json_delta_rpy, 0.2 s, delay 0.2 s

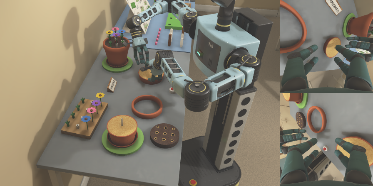R 334 -272 165, -1 61 -79, 1 -79 -61, 43, tips 18 -30 131, 19 30 131, -19 31 131, -19 -30 131. L 334 -149 165, 1 -61 -79, 1 -79 61, 43, tips 19 30 131, 19 -29 131, -19 -30 131, -19 30 131. Base. Camera 836 999 1038, -28 -73 -63, -94 35 0

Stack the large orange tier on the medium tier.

{"right": {"position": {"x": 2.2, "y": 1.2, "z": -0.4}}, "left": {"position": {"x": 2.2, "y": 1.2, "z": -0.6}}, "base": {"forward": 0.9, "left": 0.7, "turn_left": 0.1}}
